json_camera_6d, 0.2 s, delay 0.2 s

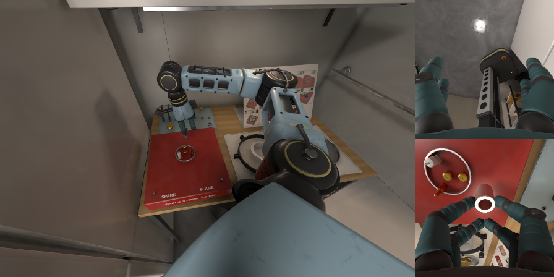R -77 -41 577, 14 63 77, -27 -72 64, 22, tips 18 -19 130, 19 19 130, -19 6 127, -19 -7 127. L -376 444 -53, -1 74 68, -28 -65 70, 112, tips 19 66 131, 19 -66 131, -19 -66 131, -19 66 131. Base. Head -50 47. Camera 1395, 0 -68 -74
{"right": {"position": [-0.077, -0.041, 0.577], "rotation": [-0.953, 0.295, -0.068, -0.269, -0.721, 0.638], "gripper": 0.022, "thumb": [0.018, -0.019, 0.130], "index": [0.019, 0.019, 0.130], "middle": [-0.019, 0.006, 0.127], "ring": [-0.019, -0.007, 0.127]}, "left": {"position": [-0.376, 0.444, -0.053], "rotation": [-0.960, 0.184, -0.213, -0.281, -0.652, 0.704], "gripper": 0.112, "thumb": [0.019, 0.066, 0.131], "index": [0.019, -0.066, 0.131], "middle": [-0.019, -0.066, 0.131], "ring": [-0.019, 0.066, 0.131]}, "base": [0.000, 0.000, 0.000], "head": [-0.870, 0.827]}

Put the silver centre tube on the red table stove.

{"right": {"position": [-0.079, 0.010, 0.541], "rotation": [-0.847, 0.480, -0.229, -0.516, -0.633, 0.577], "gripper": 0.007, "thumb": [0.018, -0.008, 0.127], "index": [0.019, 0.003, 0.125], "middle": [-0.019, 0.002, 0.125], "ring": [-0.019, -0.004, 0.125]}, "left": {"position": [-0.376, 0.444, -0.053], "rotation": [-0.959, 0.184, -0.214, -0.282, -0.654, 0.702], "gripper": 0.112, "thumb": [0.019, 0.066, 0.131], "index": [0.019, -0.066, 0.131], "middle": [-0.019, -0.066, 0.131], "ring": [-0.019, 0.066, 0.131]}, "base": [0.000, 0.000, 0.000], "head": [-0.871, 0.827]}
